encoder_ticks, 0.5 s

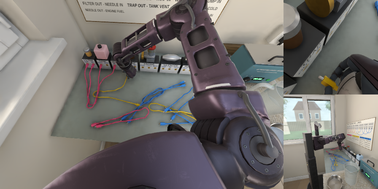R joints 101 21 -127 95 -92 63 15, 521 -70 31, 40 39 -83, -35 -78 -53, 2, tips 15 29 90, 15 49 91, 5 38 52, -9 36 47, -19 36 42. Torso joints 639. Base. Head -19 62. Camera 112 -23 521, 44 -15 -88, -33 -94 0
3197,2283,600,3131,1004,2763,2215,2,15,29,90,15,49,91,5,38,52,-9,36,47,-19,36,42,639,0,0,2048,1827,2754

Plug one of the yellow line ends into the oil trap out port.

3170,2291,621,3028,1061,2769,2080,0,16,40,84,17,39,86,5,38,52,-9,37,46,-19,35,43,639,0,0,2048,1829,2754
